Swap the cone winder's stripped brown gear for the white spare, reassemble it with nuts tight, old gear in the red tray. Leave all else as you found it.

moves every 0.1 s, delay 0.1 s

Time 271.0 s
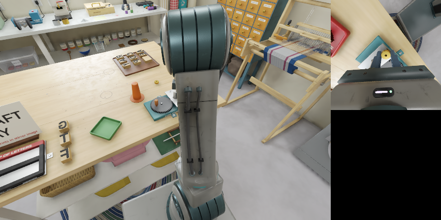C547 R517631384500600500474500403026e508528313 E477547

R499502501500559500500
R499502501500556500500
R499502501500536500500
R499502501500515500500
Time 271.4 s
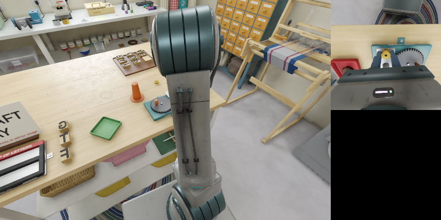C547 R517631384500600500416500445026e505528313 E477547

hold
hold
R499502501500499500510
R499502501500494500509
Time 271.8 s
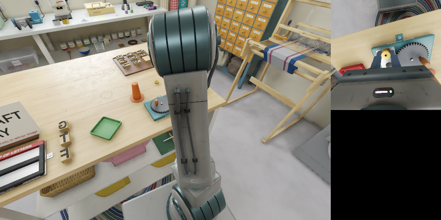C547 R517632384500600500406500465026e504529313 E477547

R499502501500475500500
R500501501500454500500
R501501501500443500500
R500501502500441500500
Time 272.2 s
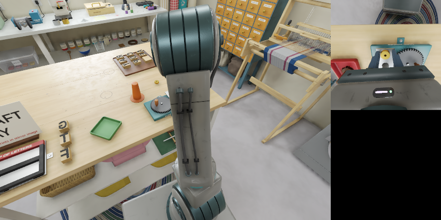C547 R517632384500600500422500437035e506528313 E477547

R500501502500441500500
R500501502500441500500
R500501501500441500500
R500501501500441500500
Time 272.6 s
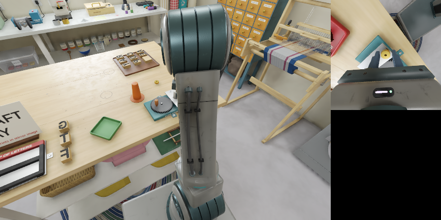C547 R517632384500600500495500400035e509528313 E477547

R500501501500441500500
R499501501499441500500
R499501501499441499500
R499501501500441500500
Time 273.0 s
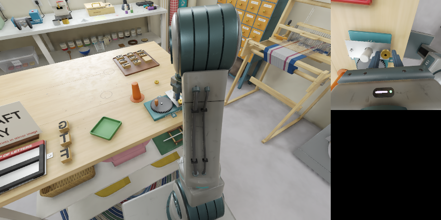C547 R517631384500600500562500422035e512527313 E477547

R500501502500441500500
R500501501500441500500
R499502501500441500500
R500501501500441500500
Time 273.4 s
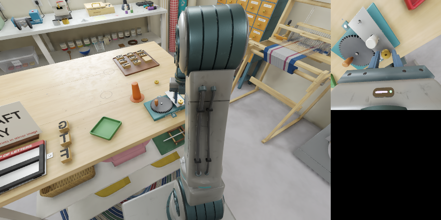C547 R517631384500600500600500504035e515527312 E477547

R500501502499441500500
R500502502499441500500
R499502501500441500500
R499501501500441500500
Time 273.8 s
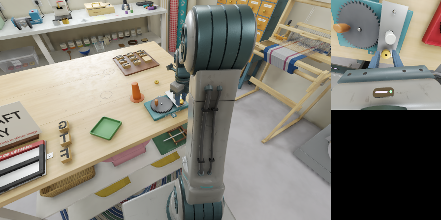C547 R517631384500600499564501577035e517527313 E477547

R499501501500441500500
R500502502500441500500
R500501501500441500500
R500501501500441500500
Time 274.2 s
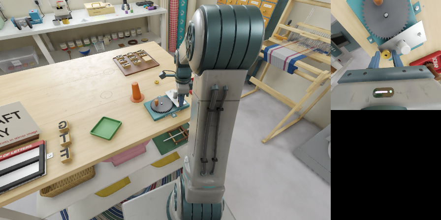C547 R517631384500600500487500599035e519527313 E477547

R500501501500441500500
R500502501500445500500
R499501501500464500500
hold
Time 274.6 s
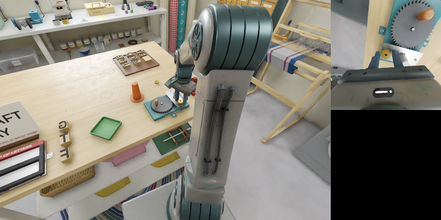C547 R517631384500600500419500558035e522527313 E477547

hold
R500501501500500500465
hold
hold
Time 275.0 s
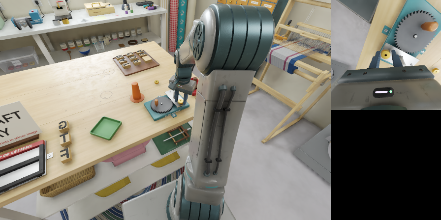C547 R517631384500600500412500547026e522527313 E477547

hold
R500502502500504500500
R500502502500523500500
R500502502500545500500
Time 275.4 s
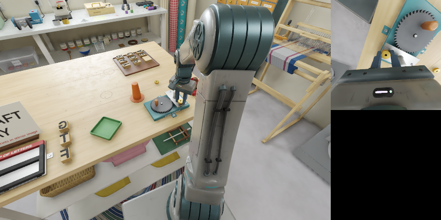C547 R517631384500600500414500551026e522527313 E477547

R500502502500557500500
R500502501500559500500
R500502501500559500500
R500502501500560500500
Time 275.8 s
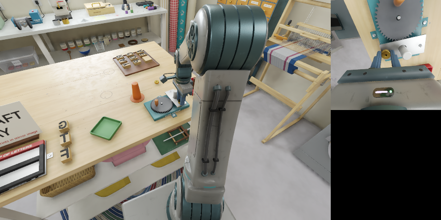C547 R517631384500600500475500597026e520527313 E477547

R500502501500560500500
R500502501500559500500
R500502501500559500500
R500502501500559500500
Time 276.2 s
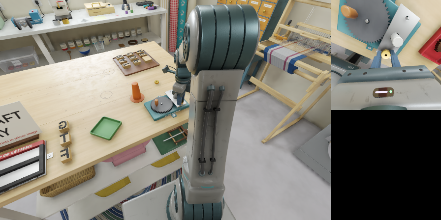C547 R517631384500600500555500584026e518527313 E477547

R500502501500560500500
R500502501500560500500
R499502501500559500500
R499502501500559500500
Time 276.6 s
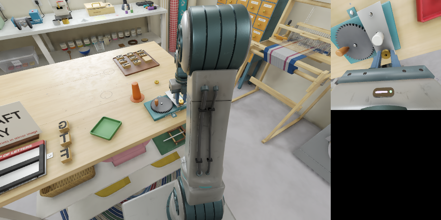C547 R517631384500600500599500515026e515527313 E477547

R499502500500559500500
R499502500500559500500
R499502500500559500500
R499502501500560500500
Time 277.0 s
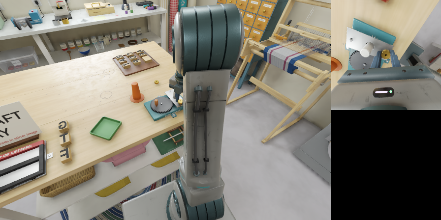C547 R517631384500600500578500437026e513527313 E477547

R499502501500560500500
R499502501500559500500
R499502501500559500500
R499502501500559500500
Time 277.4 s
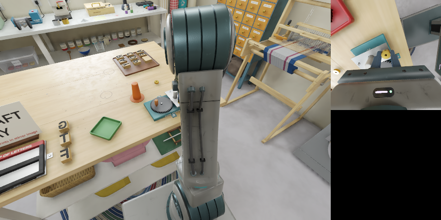C547 R517631384500600500505500400026e510528313 E477547

R499502501500559500500
R499502501500559500500
R499502501500560500500
R499502501500556500500
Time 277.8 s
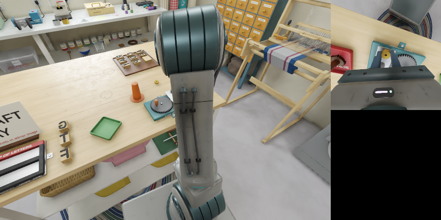C547 R517631384500600500430500429026e507528313 E477547

R499501501500536500500
R499501502500515500500
hold
hold
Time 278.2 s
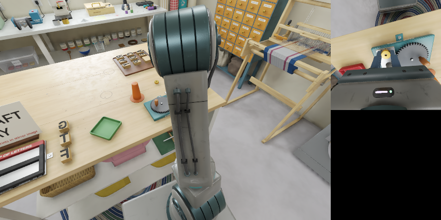C547 R517631384500600500406500465026e504529313 E477547

R499501502500498500510
R499501502500493500500
R499502501500475500500
R500502501500455500500
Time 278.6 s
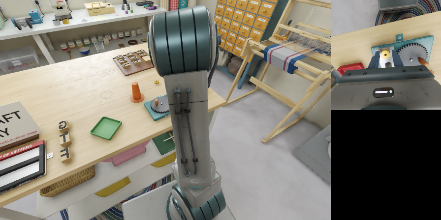C547 R517631384500600500409500459036e504529313 E477547

R501501501500443500500
R500501502500441500500
R500501501500441500500
R500501501500441500500
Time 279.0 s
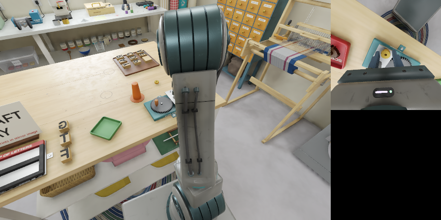C547 R517631384500600500464500407036e507528313 E477547

R500501501499441500500
R500502501499441500500
R499502502500441500500
R500501501500441500500
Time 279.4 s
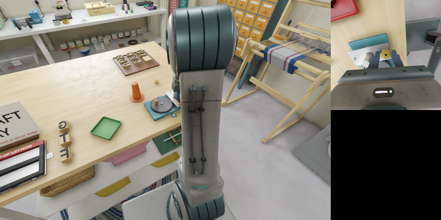C547 R517632384500600500545500411036e511528313 E477547

R500501501500441500500
R499501501500441500500
R499501501500441500500
R500501501500441500500
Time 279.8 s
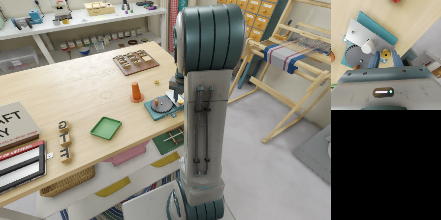C547 R517631384500600500596500473036e513527313 E477547

R500502501499441500500
R500502501499441500500
R499502501500441500500
R500501502500441500500
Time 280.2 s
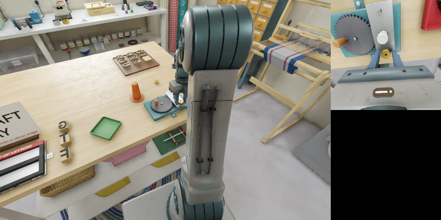C547 R517631384500600499585501553036e516527313 E477547

R500501502500441500500
R499502501500441500500
R499502501500441500500
R500501501500441500500
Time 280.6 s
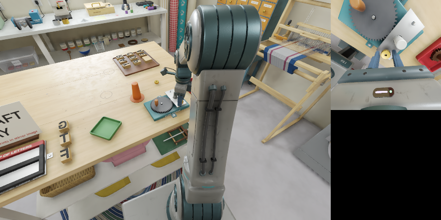C547 R517631384500600500528500596036e518527313 E477547

R500501501500441500500
R500501501500441500500
R499501501500441500500
R499502502500445500500
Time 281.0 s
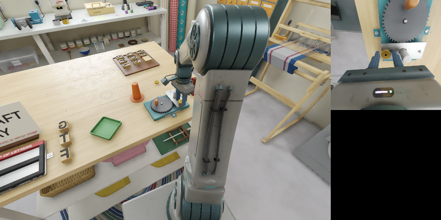C547 R517631384500600500448500585036e521527313 E477547

R499502501500464500500
R500501501500485500500
R500501501
R500501501500500500464
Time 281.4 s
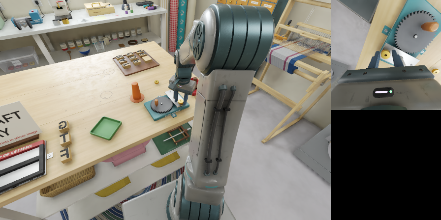C547 R517631384500600500412500547036e522527313 E477547

hold
hold
hold
R499501501500504500500
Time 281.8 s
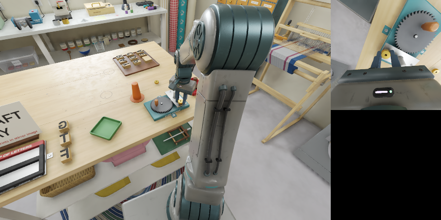C547 R517631384500600500412500547025e522527313 E477547

R500501501500524500500
R500501501500545500500
R500501501500557500500
R500501501500559500500
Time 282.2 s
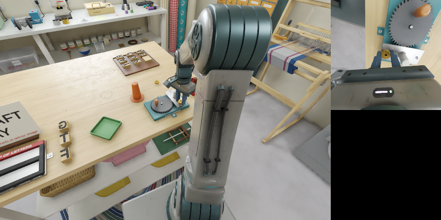C547 R517631384500600500438500578025e521527313 E477547

R500501501500559500500
R500501501500559500500
R500501501500559500500
R500501501500560500500
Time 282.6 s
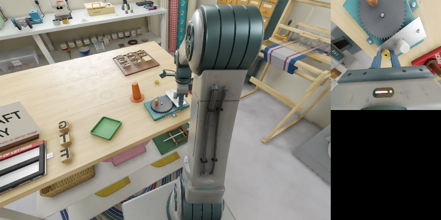C547 R517631384500600500516500599025e519527313 E477547

R500501501500560500500
R500501501500559500500
R499501501500559500500
R499501501500559500500
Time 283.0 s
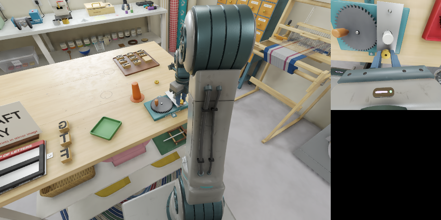C547 R517631384500600500578500562025e517527313 E477547

R499501501500559500500
R499501501500559500500
R500501501500560500500
R499501501500560500500
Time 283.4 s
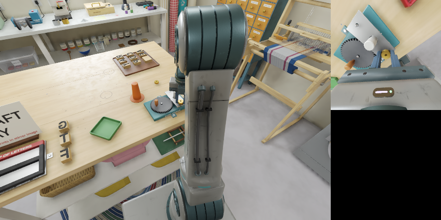C547 R517632384500600500597500474025e514527313 E477547

R499501501500559500500
R499501501500559500500
R499501501500559500500
R499501501500559500500
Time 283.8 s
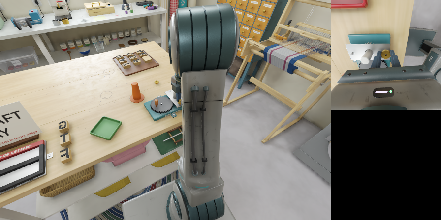C547 R517632384500600500545500411025e511528313 E477547

R499501501500560500500
R499501501500560500500
R499501501500559500500
R499501501500559500500
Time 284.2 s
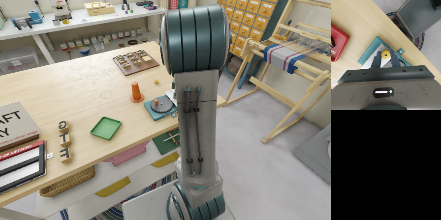C547 R517632384500600500464500407025e508528313 E477547

R499501501500559500500
R499501501500556500500
R499501501500536500500
R499501501500515500500
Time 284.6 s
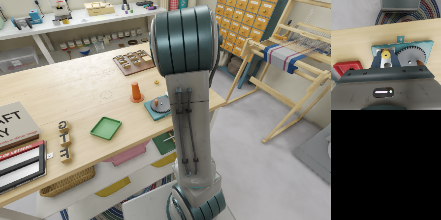C547 R517632384500600500408500460025e505528313 E477547

hold
hold
R499501501500498500510
R499501501500494500500
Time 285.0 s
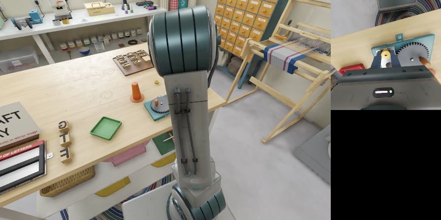C547 R517632384500600500406500465025e504529313 E477547

R499501501500475500500
R500501502500455500500
R501501502500443500500
R500501501500441499500
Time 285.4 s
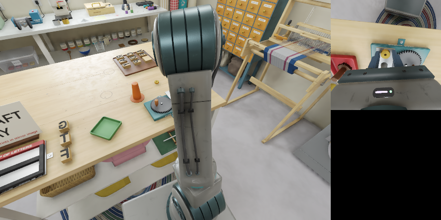C547 R517632384500600500422500437035e506528313 E477547

R500502501500441500500
R500502501499441500500
R500502502499441500500
R499501501500441500500
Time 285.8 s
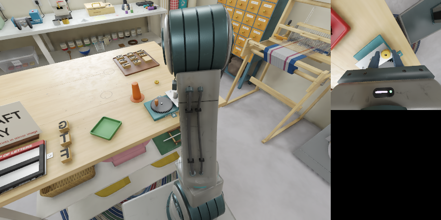C547 R517632384500600500505500400035e509528313 E477547

R499501501500441500500
R500501501500441500500
R500501501500441500500
R500501501500441500500
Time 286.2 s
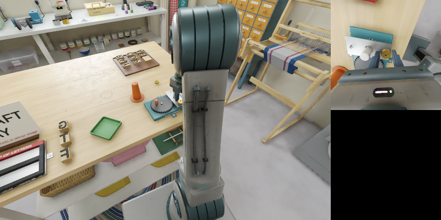C547 R517632384500600500577500436035e512528313 E477547

R500501501499441500500
R500502502499441500500
R500502501500441500500
R500501501500441500500
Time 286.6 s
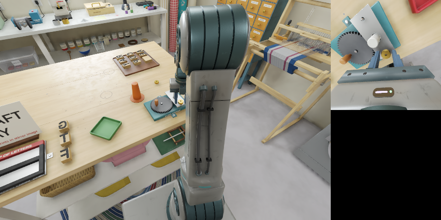C547 R517632384500600500599500514035e515527313 E477547

R499501501500441500500
R499502502500441500500
R500502501500441500500
R500501501500441500500
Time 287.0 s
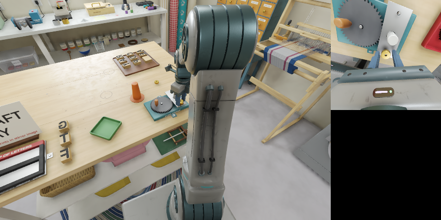C547 R517632384500600500556500583035e517527313 E477547

R499501501500441500500
R499501501500441499500
R500502501500441499500
R500502501500441500500
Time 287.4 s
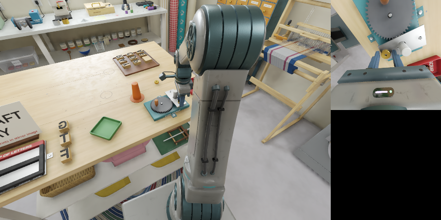C547 R517632384500600500476500597035e520527313 E477547

R500502501499441500500
R499501501499445500500
R499501501500464500500
R500501502500485500500
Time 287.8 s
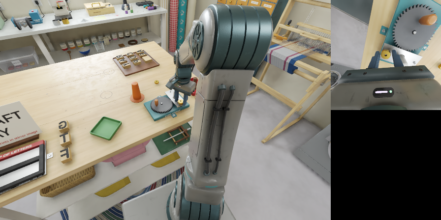C547 R517632384500600500419500558035e522528313 E477547

hold
R499501501500500500465
R499501501
R499501501
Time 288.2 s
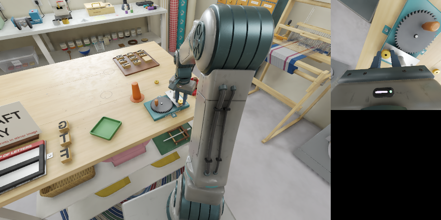C547 R517632384500600500412500547026e522527313 E477547

hold
R499501501500504500500
R499501501500524500500
R499501501500545500500
R499501501500556500500
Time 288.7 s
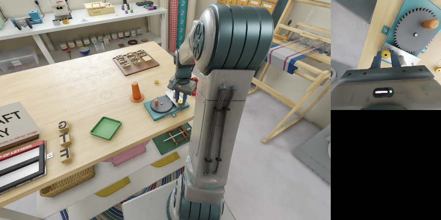C547 R517632384500600500418500557026e522527313 E477547

R499501501500559500500
R499501501500560500500
R499501501501559500500
R499501501501559500500
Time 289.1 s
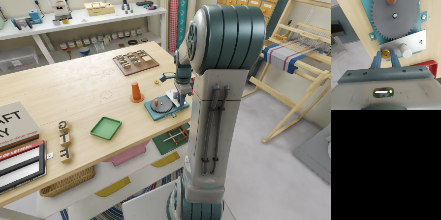C547 R517632384500600499485501599026e519527313 E477547

R499501501501559500500
R499501501500559500500
R499501501500560500500
R499501501501560500500
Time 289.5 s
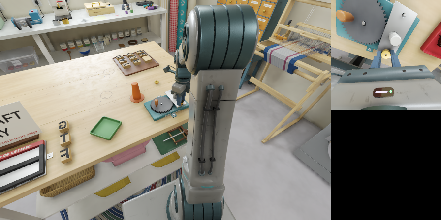C547 R517632384500600499563500578026e517527313 E477547

R499501501501559500500
R499501501500559500500
R499501501500559500500
R499501501500559500500
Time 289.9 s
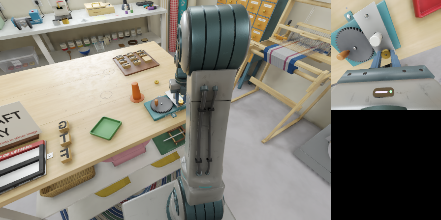C547 R517632384500600500600500505026e515527313 E477547

R500501501500560500500
R500501501500560500500
R500501501500559500500
R500501501500559500500
